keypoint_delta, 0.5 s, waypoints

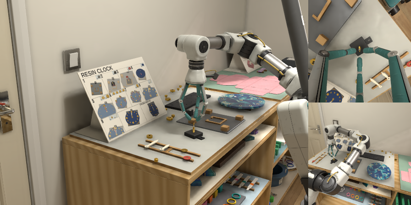R 162 496 1369, 0 100 0, -37 0 -93, 22, tips 0 -18 199, 15 9 199, -15 9 199. Base. Camera 1418, 0 30 95, 100 0 0

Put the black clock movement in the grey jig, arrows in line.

R499548499t500500500i500500500m500500500
